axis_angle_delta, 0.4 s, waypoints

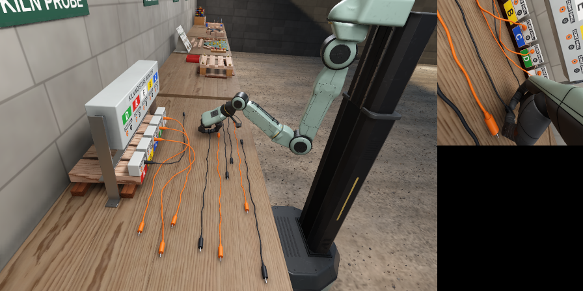R 551 -170 7, 10 -48 -87, 98 19 0, 0, tips 22 41 129, 25 69 130, 8 52 81, -13 49 73. Base. Camera 535 939 622, -3 -85 -53, -100 0 6

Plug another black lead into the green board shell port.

position: 0.7 0.8 4.3; rotation: 0.18 -0.07 0.98 8.2; gripper: 0.0; thumb: 0.1 0.4 -0.2; index: 0.0 -0.3 -0.1; middle: 0.0 0.1 -0.6; ring: 0.0 0.2 -0.5
base: 0.0 0.0 0.0
